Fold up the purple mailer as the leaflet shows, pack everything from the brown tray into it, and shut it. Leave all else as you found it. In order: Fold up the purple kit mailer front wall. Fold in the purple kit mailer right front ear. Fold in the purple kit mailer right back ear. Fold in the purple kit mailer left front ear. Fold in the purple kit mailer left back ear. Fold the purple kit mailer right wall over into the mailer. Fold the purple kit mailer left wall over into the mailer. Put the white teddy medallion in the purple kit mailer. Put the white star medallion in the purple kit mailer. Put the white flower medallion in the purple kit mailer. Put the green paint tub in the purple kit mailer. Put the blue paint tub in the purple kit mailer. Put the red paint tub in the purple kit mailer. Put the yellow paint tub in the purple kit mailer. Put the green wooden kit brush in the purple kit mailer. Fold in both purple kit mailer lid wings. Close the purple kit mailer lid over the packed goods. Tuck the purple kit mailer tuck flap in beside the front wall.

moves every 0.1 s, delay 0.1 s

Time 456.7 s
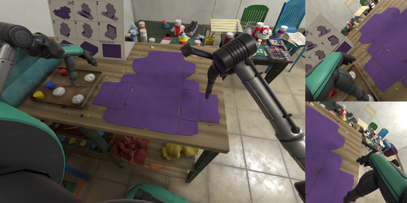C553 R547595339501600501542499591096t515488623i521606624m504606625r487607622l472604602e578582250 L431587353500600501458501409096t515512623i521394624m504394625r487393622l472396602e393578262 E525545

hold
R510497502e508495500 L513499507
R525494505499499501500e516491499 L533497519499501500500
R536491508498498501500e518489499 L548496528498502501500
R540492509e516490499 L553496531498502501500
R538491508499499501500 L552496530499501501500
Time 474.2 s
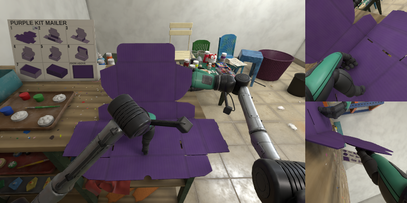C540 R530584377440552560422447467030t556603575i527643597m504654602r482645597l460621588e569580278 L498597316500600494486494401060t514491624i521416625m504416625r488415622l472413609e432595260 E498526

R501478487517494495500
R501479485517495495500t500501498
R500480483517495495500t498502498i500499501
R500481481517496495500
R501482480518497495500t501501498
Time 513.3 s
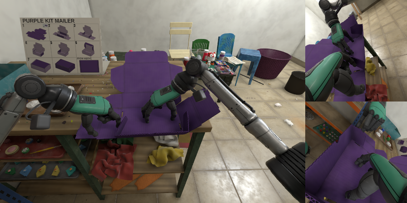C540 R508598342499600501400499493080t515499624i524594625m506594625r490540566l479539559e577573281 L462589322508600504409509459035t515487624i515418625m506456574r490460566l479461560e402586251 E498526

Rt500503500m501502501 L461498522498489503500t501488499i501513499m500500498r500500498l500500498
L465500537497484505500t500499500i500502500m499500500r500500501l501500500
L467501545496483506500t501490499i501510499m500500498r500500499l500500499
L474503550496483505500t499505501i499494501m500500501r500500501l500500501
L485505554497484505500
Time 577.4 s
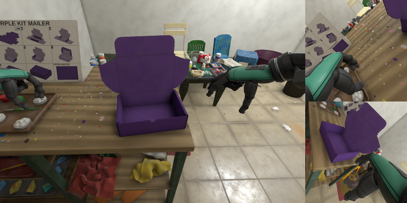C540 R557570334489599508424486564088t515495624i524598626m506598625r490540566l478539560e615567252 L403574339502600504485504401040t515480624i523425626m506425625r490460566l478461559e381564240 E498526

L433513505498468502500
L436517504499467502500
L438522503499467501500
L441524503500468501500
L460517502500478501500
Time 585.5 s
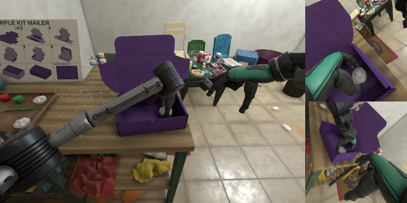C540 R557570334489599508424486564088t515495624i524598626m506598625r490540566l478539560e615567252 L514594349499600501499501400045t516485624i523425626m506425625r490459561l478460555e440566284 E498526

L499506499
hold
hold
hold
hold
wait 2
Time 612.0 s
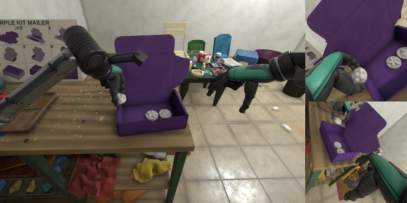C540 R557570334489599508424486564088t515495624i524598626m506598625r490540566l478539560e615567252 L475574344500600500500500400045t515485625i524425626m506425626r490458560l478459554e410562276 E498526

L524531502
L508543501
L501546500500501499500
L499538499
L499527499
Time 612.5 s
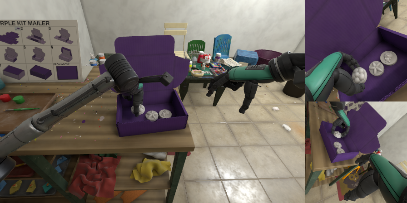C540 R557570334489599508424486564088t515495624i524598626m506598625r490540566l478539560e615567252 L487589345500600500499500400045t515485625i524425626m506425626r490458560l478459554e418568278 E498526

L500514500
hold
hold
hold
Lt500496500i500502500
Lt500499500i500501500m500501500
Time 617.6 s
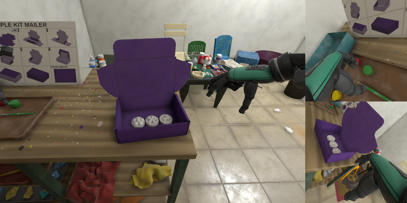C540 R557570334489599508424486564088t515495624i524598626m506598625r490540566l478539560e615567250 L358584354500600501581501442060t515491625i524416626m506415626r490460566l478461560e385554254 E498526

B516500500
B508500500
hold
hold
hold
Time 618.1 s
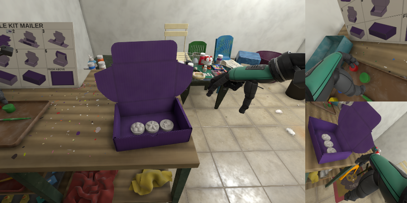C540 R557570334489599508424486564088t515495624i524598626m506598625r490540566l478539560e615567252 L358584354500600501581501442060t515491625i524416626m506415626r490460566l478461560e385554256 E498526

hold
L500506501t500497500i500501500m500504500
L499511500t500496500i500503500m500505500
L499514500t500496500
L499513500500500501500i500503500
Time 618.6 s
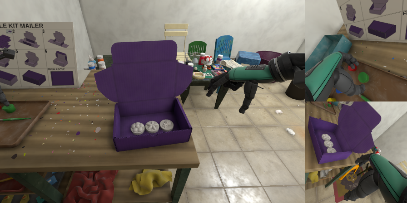C540 R557570334489599508424486564088t515495624i524598626m506598625r490540566l478539560e615567252 L358587354500600501581501441054t515488625i524417626m506419626r490460566l478461560e386555256 E498526

L499513500t500498499i499501499m500502499
L500513500t500491499i499504499m500505499r500500498l500499498
L500513500t500499500i500501500m500501500r499500500l500499500
L500512500t500502500m500498500r500500501
L500508500m500497500
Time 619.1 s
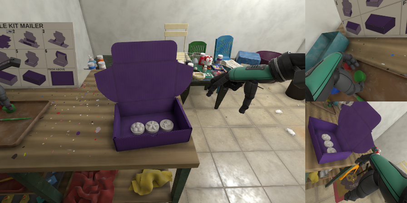C540 R557570334489599508424486564088t515495624i524598626m506598625r490540566l478539560e615567252 L358593354499600501581501441044t515482624i523421625m506423625r490460565l478461559e386557255 E498526

Lt500502500
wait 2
Lt500495500i500505500m500505500
hold
Lt500495500i500506499m500505500
Lt500496500i500506499m500505500
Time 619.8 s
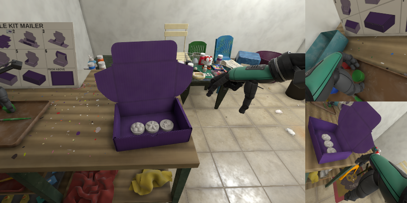C540 R557570334489599508424486564088t515495624i524598626m506598625r490540566l478539560e615567252 L358595354499600501581501441043t515482624i524424626m506424625r490460566l478460560e386558255 E498526

Lt500497500i500505500m500505500
Lt500497500i500504500m500505500
Lt500496500i500504500m500505500
Lt500496500i500505500m500505500
Lt500501500m500500501
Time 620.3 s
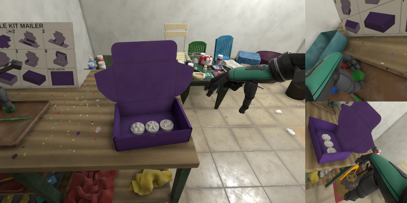C540 R557570334489599508424486564088t515495624i524598626m506598625r490540566l478539560e615567252 L358595354499600501581501441031t515478624i524431625m506431625r490460566l478460560e386558255 E498526

Li500504500m500499500
Lt500496499i499500500m500502499
Lt501490498i499501499m500505498r500500498l501500498
Lm500504499r500500497
Lt500492499i500503499m500504499l501500497
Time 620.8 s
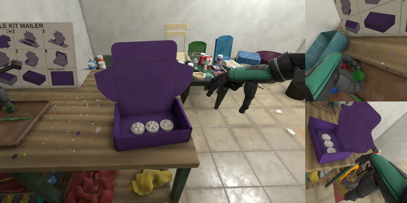C540 R557570334489599508424486564088t515495624i524598626m506598625r490540566l478539560e615567252 L358595354499600501581501441029t515477624i523434625m506432625r490460566l479460559e386558255 E498526

Lm500505499r500500497
L500494499r500500497l500500498
L500485499r500500497l500500498
L504475499500502500500r500500497l500500498
L513468497500506500500r500500497l500499498
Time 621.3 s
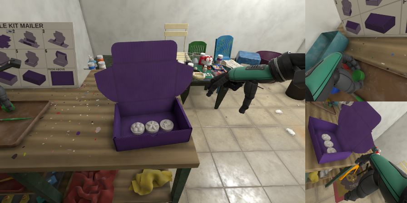C540 R557570334489599508424486564088t515495624i524598626m506598625r490540566l478539560e615567252 L358593354499600501581501441028t515476624i524434625m506433626r490460561l479460555e386557255 E498526

L529470494500512500500
L547478490500520500500r499499498l500499498
L558485488499526500500t500491498e488495479
L562487487499528499500
L563487487500528499500r500499499l500499499
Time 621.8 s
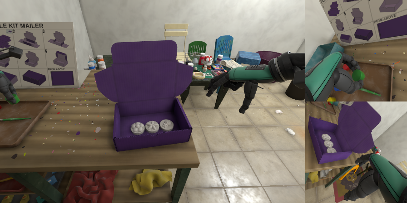C540 R557570334489599508424486564088t515495624i524598626m506598625r490540566l478539560e615567252 L372581351498600501567502426028t515476624i524434625m506433626r490460558l478459553e382555249 E498526

L564488487500528499500
L564489485499528499500
L563491483499527499500m500505498r500499499l500500499
L562494480500527499500
L561497476500526499500
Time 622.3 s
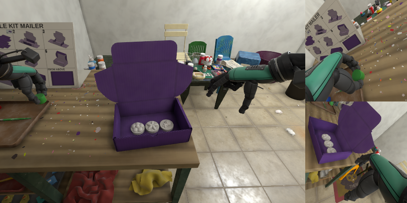C540 R557570334489599508424486564088t515495624i524598626m506598625r490540566l478539560e615567252 L408575344499600501519501402028t515476624i524434625m507433626r490458557l478458551e380554245 E498526

L560499474499526499500
L560500473499526499500e502503503
L561500475499526499500e505505509
L562500478500526499500
L563500484500527499500
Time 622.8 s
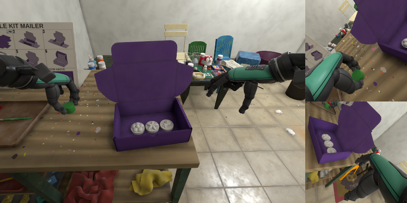C540 R557570334489599508424486564088t515495624i524598626m506598625r490540566l478539560e615567252 L439574331499600501473501404027t515476624i524434625m507433625r490458556l478458551e381556247 E498526

L565500491500528499500
L566500495499529499500
L566500496499530499500
L565499496500530499500
L565499496500529499500
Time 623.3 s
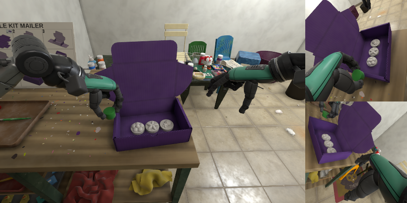C540 R557570334489599508424486564088t515495624i524598626m506598625r490540566l478539560e615567252 L473574326500600500430500429027t515476624i524434625m507433625r490458556l478458551e395563263 E498526

L565499496500529499500
L565500496500529499500
L556507497501525499500
L540521498501517499500
L522534498500510499500
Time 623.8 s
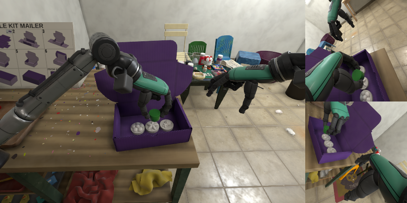C540 R557570334489599508424486564088t515495624i524598626m506598625r490540566l478539560e615567252 L505575324500600500404501472027t515476624i524434625m507433625r490458556l478458551e418564280 E498526

L508543499
L501541500e495515490
L499531500
L499517500
hold
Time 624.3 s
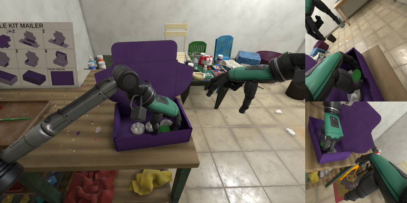C540 R557570334489599508424486564088t515495624i524598626m506598625r490540566l478539560e615567252 L511593324501600500402501481027t515476624i524434625m507433625r490458556l478458551e421571277 E498526

L500501500
hold
hold
Lt500496499i500501500m500503499
Lt499500500i500501500m500501500
Lt500501500i500499500m500499500
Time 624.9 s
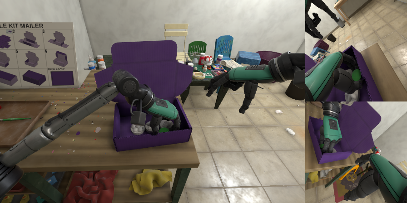C540 R557570334489599508424486564088t515495624i524598626m506598625r490540566l478539560e615567252 L511595324501600500402501480028t515476624i524434625m507433625r490458556l478458551e420572277 E498526

Lt500501500i500498500m500498500
Lt500502500i500497500m500497500
Lt500502500i500497500m500497500
Lt500505500i500493500m500493500r500500503l501501503
Lt500504500i500493500r500501504l500501503
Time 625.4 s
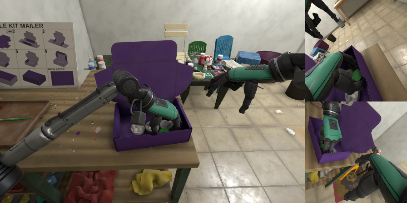C540 R557570334489599508424486564088t515495624i524598626m506598625r490540566l478539560e615567252 L511595324501600500402501480034t515479624i524431625m507429626r490458556l478458551e420572277 E498526

Lr500502507l501502506
Ll500501503
L500488500r500501504l500500503
L500466500r500500502l500500502
L497451500500499500500r500500502
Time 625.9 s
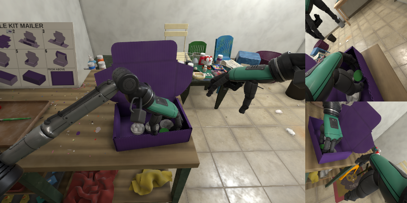C540 R557570334489599508424486564088t515495624i524598626m506598625r490540566l478539560e615567252 L511594324501600500402501480044t515483624i524424625m507423626r490460564l478460557e420571277 E498526

L491451500500497500500
L475464501500491500500r500500501l501500501
L454482503500483500500
L438496504500478501500
L432501504500476501500l500501501
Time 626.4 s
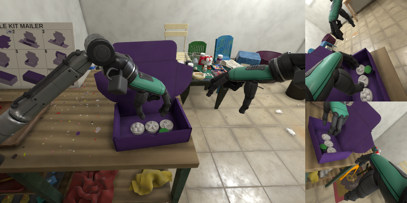C540 R557570334489599508424486564088t515495624i524598626m506598625r490540566l478539560e615567252 L497574324501600501407502464044t515483624i524424625m507423626r490460566l479460559e414564278 E498526

L432501503500476500500
L432502503499476500500e455492461
L432502504499475500500e459488460
L432502504499475501500e463485459
L433502503500476501500
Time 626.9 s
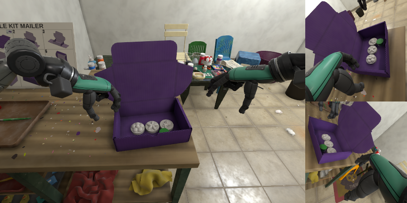C540 R557570334489599508424486564088t515495624i524598626m506598625r490540566l478539560e615567252 L462575326501600501431502428044t515483624i524424625m507423626r490460566l479461560e390562259 E498526

L433501503500476501500
L433501504500476501500
L432501504500475500500
L432502504500475500500
L432502504500476501500
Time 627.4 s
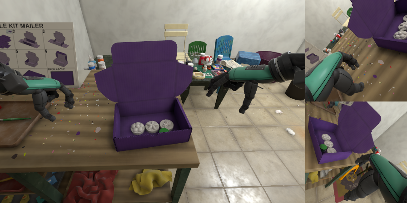C540 R557570334489599508424486564088t515495624i524598626m506598625r490540566l478539560e615567252 L427576328501600501469502405044t515483624i524424625m507423626r490460566l479461560e376551237 E498526

L432501504499476501500
L432501504500475501500
L433501503500475501500
L433501503500476500500
L433503504500476500500
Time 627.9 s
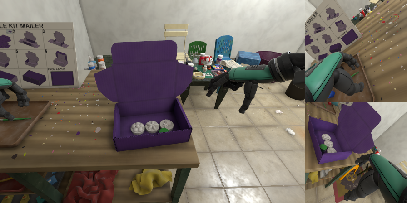C540 R557570334489599508424486564088t515495624i524598626m506598625r490540566l478539560e615567252 L392577330500600501512501401044t515483624i524424625m507423626r490460566l479461560e372538224 E498526

L433505504500476501500
L433508504500475501500
L433511504500475501500
L434513504500476501500
L434514504500476501500e505523520
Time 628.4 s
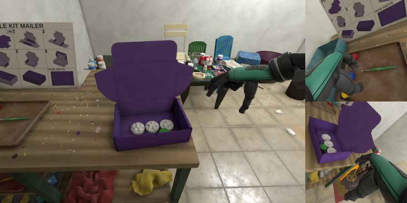C540 R557570334489599509424486564088t515495624i524598626m506598625r490540566l478539560e615567252 L357580332500600501553501415044t515483624i524424625m507423626r490460566l479461560e373540225 E498526

L449511503500481501500e505517520
L475506502
hold
L502500500500500501500
hold
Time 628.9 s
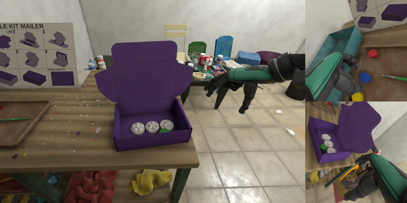C540 R557571334489599508424486564088t515495624i524598626m506598625r490540566l478539560e615567252 L339584333500600501570501428044t515483624i524424625m507423626r490460566l479461560e374547232 E498526

hold
hold
L500505501t500503500i500497500m500497500
L500510501
L500514501
L499514501
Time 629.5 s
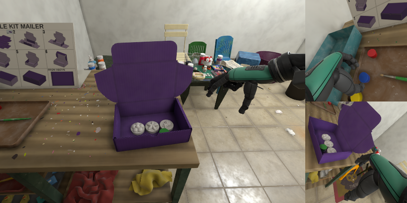C540 R557571334489599508424486564088t515495624i524598626m506598625r490540566l478539560e615567252 L340586333499600501570501428048t515485624i524422625m507421626r490460566l479461560e374547232 E498526

L499513501
L500513500
L500513500
L500512500
L500507500
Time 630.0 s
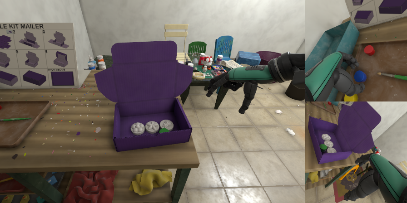C540 R557571334489599508424486564088t515495624i524598626m506598625r490540566l478539560e615567252 L339594334499600501570501428050t515486624i524421625m507420626r490460566l479461560e375549232 E498526

hold
hold
Lt500496500i500503500m500503499
Lt500494500i500505500m500506499
Lm500505500
Lt500496500i500505500m500504500
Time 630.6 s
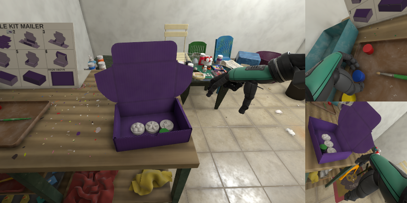C540 R557571334489599508424486564088t515495624i524598626m506598625r490540566l478539560e615567252 L339595334499600501570501428042t515482624i524425625m507425625r490460566l479461560e375549232 E498526

Lt500496500i500504500m500504500
Lt500496500i500504500m500505500
Lt500496500i500504500m500505500
Lt500496500i500504500m500504500
Lt500501500i500504500m499500500
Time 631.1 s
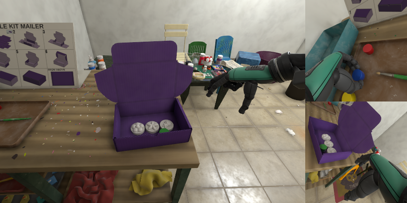C540 R557571334489599508424486564088t515495624i524598626m506598625r490540566l478539560e615567252 L339595334499600501570501428031t515477624i524430625m507430625r490460566l479461560e375549232 E498526

Lt500501500i500504500
Lt500497500i499500500m500501500
Lt501491498i499501499m500504499r500500499l500500499
Lr500500497l501500497
Lt500494499m500503499
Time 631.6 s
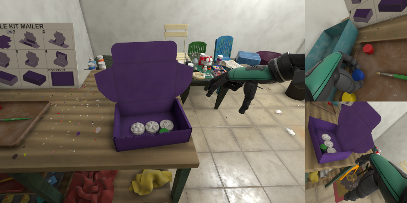C540 R557571334489599508424486564088t515495624i524598626m506598625r490540566l478539560e615567252 L339595334499600501570501428028t515475624i523432625m506431625r490460565l479461559e375549232 E498526

Lt500494499i500503500m500504499r500500497l501500497
L500498500t500493499i500504500r500500497l500500497
L500491500
L502481500r500500497l500499498
L508472499500503500500i499503499r500499498
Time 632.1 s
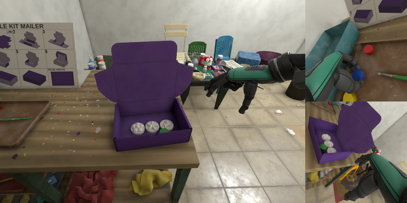C540 R557571334489599508424486564088t515495624i524598626m506598625r490540566l478539560e615567252 L339594334499600501570501428028t515475624i524433626m506431625r490460561l479461555e375549232 E498526

L518468498500508500500
L537473496500515500500r500499499l500499499
L553481495500521500500
L561486494500525500500t500492498m500504498r499499498l500499498
L563488494499526499500
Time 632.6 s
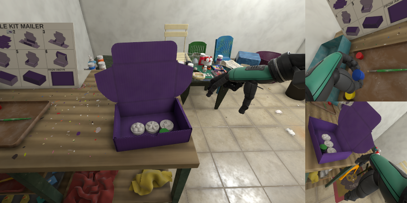C540 R557571334489599508424486564088t515495624i524598626m506598625r490540566l478539560e615567252 L357581333499600501551502414028t515475624i523433625m506431625r490459558l478459553e373542227 E498526

L563488494499526499500
L563488494500526499500r500499499l500499499
L563489494500526499500
L563491494500526499500
L564495495500526499500
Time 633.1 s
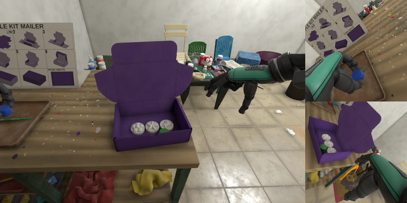C540 R557571334489599508424486564088t515495624i524598626m506598625r490540566l478539560e615567252 L389575329499600501507501400028t515475624i523433625m506431625r490458556l478458551e372534222 E498526

L564498495500526499500
L564500495499526499500e503524520
L564500494500526499500e506527525
L565499495500526499500e509530529
L564500494500526499500
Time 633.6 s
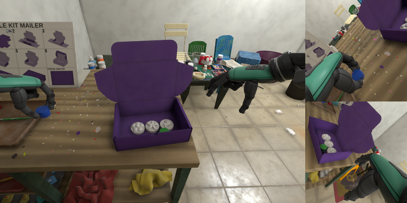C540 R557570334489599508424486564088t515495624i524598626m506598625r490540566l478539560e615567252 L422574326500600501462501407028t515475624i523433625m506431625r490458556l478458551e374544230 E498526

L564499494500526499500
L563500494499526499500
L563499495500526499500
L564500495500526500500
L564500494500526500500
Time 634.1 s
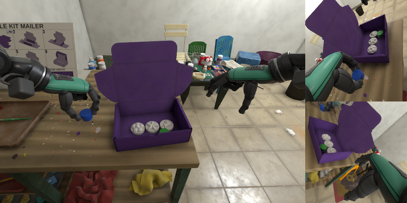C540 R557571334489599508424486564088t515495624i524598626m506598625r490540566l478539560e615567252 L455574324501600501424501435028t515475624i523433625m506431625r490458556l478458551e383559249 E498526

L564499494500526499500
L563499494500525499500
L560502495500524499500
L545515496500518500500
L527529497500511499500
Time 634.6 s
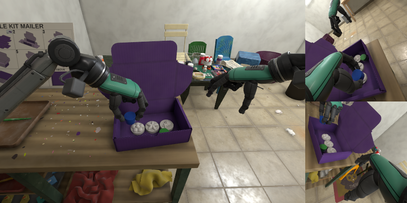C540 R557571334489599508424486564088t515495624i524598626m506598625r490540566l478539560e615567252 L487575321501600500403501474028t515475624i523433625m506431625r490458556l478458551e403565270 E498526

L511540498500505499500
L503543499e496515489
L499535500
L499523500
L500510500
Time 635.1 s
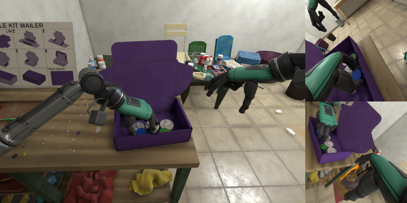C540 R557570334489599508424486564088t515495624i524598626m506598625r490540566l478539560e615567252 L492592320501600500402501481028t515475624i523433625m506431625r490458556l478458551e407571269 E498526

hold
hold
Lt500494499i500503499m500503499r500499499
Lt500498500i500501500m500501500r500499500
Lt500501500i500499500m500499500r500501500
Lt500501500i500498500r500501500
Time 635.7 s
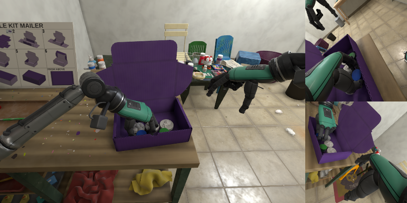C540 R557570334489599508424486564088t515495624i524598626m506598625r490540566l478539560e615567252 L492595321501600500402501481028t515476624i524433625m506431625r490457556l478458551e406573268 E498526

Lt500502500i500498500m500498500
Lt500502500i500497500m500497500
Lt500505500i500493500m500494500r500500502l500501501
Lt500505500r500501504
Ll501502505
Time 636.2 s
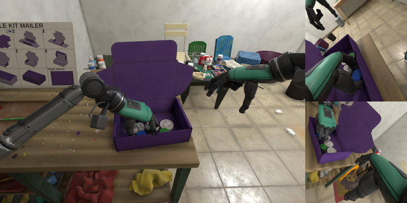C540 R557570334489599508424486564088t515495624i524598626m506598625r490540566l478539560e615567252 L492595321501600500402501481036t515479624i524428625m506427625r490458557l478458551e406572268 E498526

Lr500501506l501501503
L500496500l501501506
L500478500r500500504
L499457500r500500502l500501504
L494449500501497500500r500500502
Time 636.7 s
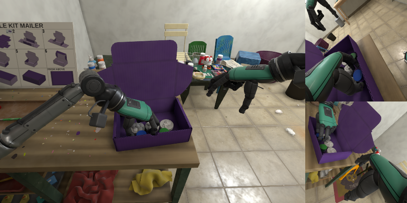C540 R557570334489599508424486564088t515495624i524598626m506598625r490540566l478539560e615567252 L492594321501600500402501481043t515482624i524424625m506424625r490460564l479460557e406571269 E498526

L486455501500493500500
L466472505500484500500
L447488508500475500500
L436498509500470500500
L434500509500469500500
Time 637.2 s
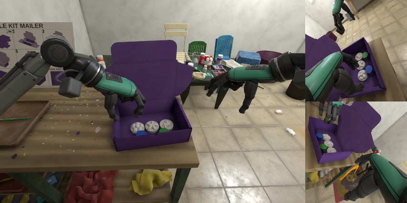C540 R557570334489599508424486564088t515495624i524598626m506598625r490540566l478539560e615567252 L479574322501600501408501460044t515482624i524424625m506424625r490460566l478461560e398564267 E498526

L434500510499468501500e464484460
L434500511499468501500
L435501513500469501500
L435503516500470500500
L436502518500470500500
